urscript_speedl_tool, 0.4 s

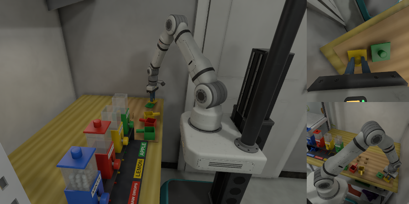R 5 514 1112, 0 100 0, -45 0 -89, 19. Base. Camera 549, 1 43 90, 100 -2 0

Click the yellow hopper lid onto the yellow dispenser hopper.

speedl(in_tool([0.014, 0.058, -0.174, -0.03, 0.00, -0.03]), a=5)
rq_move(229)
set_base([0.000, 0.000, 0.000])
